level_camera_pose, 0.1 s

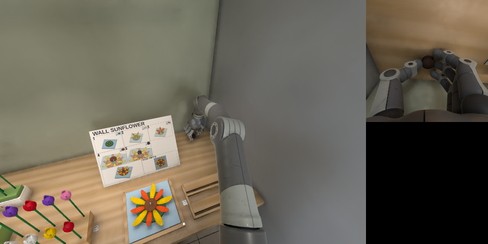R 78 725 822, -10 99 11, -90 -5 -42, 28, tips 0 -23 174, 30 22 177, 0 28 178, -30 21 176. Base. Camera 751, 0 60 80, 100 0 0
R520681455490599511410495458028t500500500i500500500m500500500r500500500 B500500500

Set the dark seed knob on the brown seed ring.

R520680456490599511410496458013t500510497i500497500m500487497r500499499
